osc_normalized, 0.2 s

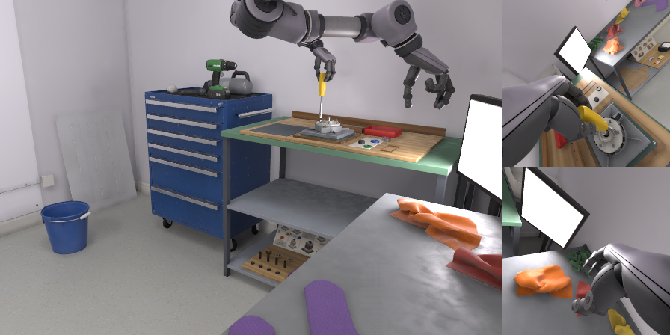R 380 -400 1119, 0 0 -100, 98 -18 0, 57, tips 15 10 125, 24 83 125, 5 83 125, -11 40 66, -27 38 60. L 382 415 1120, -1 2 -100, -58 82 2, 21, tips 14 -27 124, 22 -63 125, 5 -64 125, -12 -43 56, -28 -40 51. Base. Camera -197 -1332 1243, 14 95 -29, 99 -14 1

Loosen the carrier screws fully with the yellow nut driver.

[0.000, 0.000, 0.000, 0.000, 0.000, 0.000, -0.19, 0.000, 0.000, 0.000, 0.000, 0.000, 0.000, 0.000, 0.000, 0.000, 0.000, 0.000, 0.000, 0.000, 0.000, 0.000, -0.004, 0.001, -0.014, -0.001, -0.001, -0.620, 0.87, 0.000, 0.000, 0.000, 0.000, 0.000, 0.000, 0.000, 0.000, 0.000, 0.000, 0.000, 0.000, 0.000, 0.000, 0.000, 0.000, 0.000, 0.000]
